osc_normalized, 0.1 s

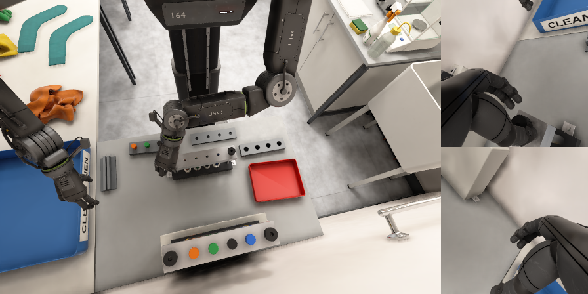R 432 -405 193, 0 0 -100, 98 17 0, 62, tips 13 2 105, 20 77 106, 6 77 106, -8 34 55, -18 33 50. L 379 -177 175, 0 0 -100, -85 53 0, 37, tips 18 -12 105, 20 -62 105, 5 -62 105, -8 -33 55, -18 -33 50. Base. Camera 591 -86 829, -34 14 -93, 20 98 8

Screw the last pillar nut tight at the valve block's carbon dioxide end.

[0.000, 0.000, 0.000, 0.000, 0.000, 0.000, -0.55, 0.000, 0.000, 0.000, 0.000, 0.000, 0.000, 0.000, 0.000, 0.000, 0.000, 0.000, 0.000, 0.000, 0.000, 0.000, 0.016, 0.013, 0.000, 0.000, 0.000, 0.000, 0.06, -0.009, -0.005, -0.001, 0.000, 0.000, 0.000, 0.000, 0.000, 0.000, 0.000, 0.000, 0.000, 0.000, 0.000, 0.000, 0.000, 0.000, 0.000]
